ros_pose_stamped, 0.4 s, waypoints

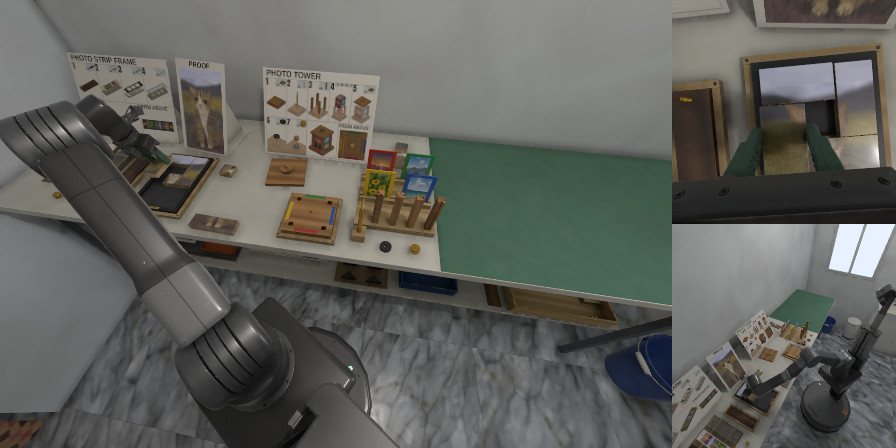R 812 -191 76, 16 -28 -94, -86 -50 0, 48. Camera -119 -57 647, 38 -45 -81, -77 -64 0
pose: {position: {x: 0.8122, y: -0.1908, z: 0.0760}, orientation: {x: 0.855, y: -0.491, z: 0.144, w: 0.083}}
gripper: {position: 0.0480}

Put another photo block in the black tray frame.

pose: {position: {x: 0.8161, y: -0.1900, z: 0.0620}, orientation: {x: 0.857, y: -0.488, z: 0.145, w: 0.083}}
gripper: {position: 0.0399}
